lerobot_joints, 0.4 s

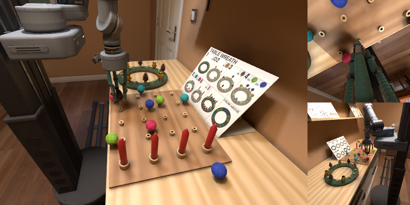R joints -58 113 49 136 0 -6 -64, 291 -77 100, 1 0 -100, 21 -98 0, 37. Torso joints 891. Base. Camera 309 -669 457, 20 80 -56, 97 -23 3
{"j1.pos": -57.7, "j2.pos": 112.7, "j3.pos": 48.9, "j4.pos": 136.1, "j5.pos": 0.0, "j6.pos": -6.2, "j7.pos": -64.2, "grip.pos": 29, "t1.pos": 890.6, "forward.pos": 0.0, "left.pos": 0.0, "turn_left.pos": 0.0}

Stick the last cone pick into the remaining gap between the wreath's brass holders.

{"j1.pos": -67.3, "j2.pos": 105.6, "j3.pos": 37.9, "j4.pos": 146.0, "j5.pos": -0.4, "j6.pos": -4.6, "j7.pos": -47.8, "grip.pos": 26, "t1.pos": 890.5, "forward.pos": 0.0, "left.pos": 0.2, "turn_left.pos": 0.0}
